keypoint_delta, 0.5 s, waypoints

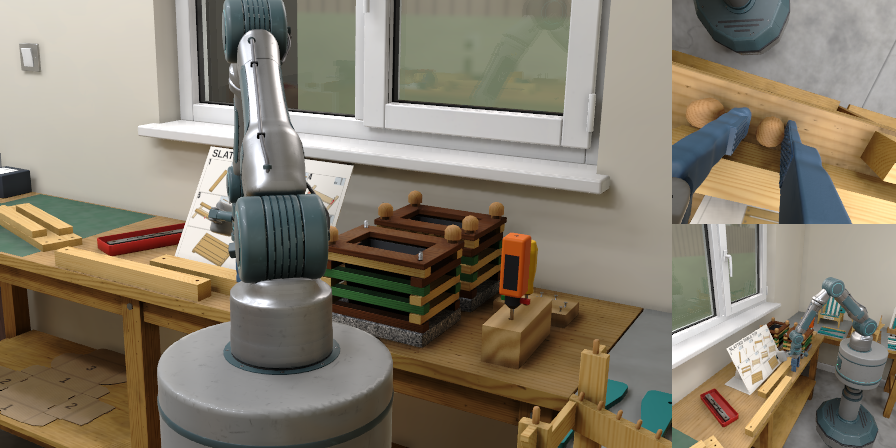R -177 631 1694, 0 100 -1, -84 1 54, 42. Base. Camera 647, 0 27 96, 100 0 0

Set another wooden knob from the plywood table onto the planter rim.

R500485500479500514520500488 B500500500
